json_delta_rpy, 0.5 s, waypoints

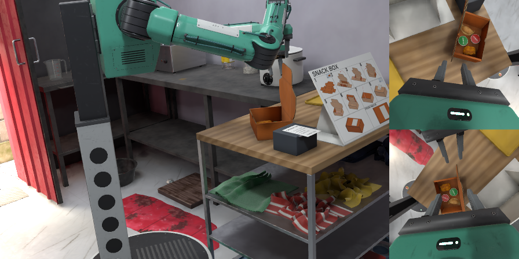R 654 1 301, 7 23 -97, 97 -25 1, 64. L 696 107 204, -12 -54 -83, -98 17 3, 36. Base. Camera -141 -1699 629, 23 92 -32, 96 -27 -10

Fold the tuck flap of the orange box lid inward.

{"right": {"position": {"x": -0.1, "y": -0.1, "z": -0.2}, "rotation": {"roll": 0.0, "pitch": -0.1, "yaw": -0.5}}, "left": {"position": {"x": 5.3, "y": -8.3, "z": -2.6}, "rotation": {"roll": -0.3, "pitch": -0.9, "yaw": -4.8}}, "base": {"forward": 0.2, "left": 0.1, "turn_left": 0.0}}
